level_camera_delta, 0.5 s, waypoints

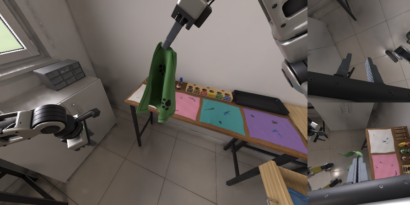R 39 72 338, -43 85 30, 31 -18 94, 2. L -267 411 224, 0 97 26, 51 22 -83, 36. Base. Head 0 42. Camera 1328, 0 67 74, 100 0 0

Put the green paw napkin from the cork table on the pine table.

R501500500500500500498 L500500501 B537497388 E499500
